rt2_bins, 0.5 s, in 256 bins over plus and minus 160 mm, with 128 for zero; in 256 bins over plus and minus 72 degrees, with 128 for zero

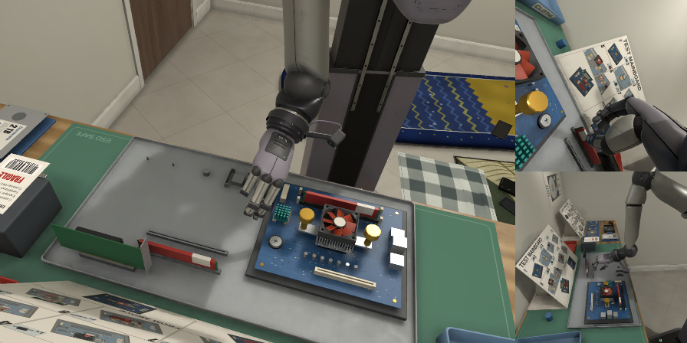R 471 -325 903, 25 -37 -89, 93 -17 34, 16, tips 13 25 104, 20 54 105, 5 54 105, -8 34 55. Base. Camera 832 -347 1361, -69 4 -73, 0 100 6

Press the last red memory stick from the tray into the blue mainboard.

0 151 64 109 153 133 130 204 128 128 128 128 128 128 128 128 128 128 128 128 128 128 128
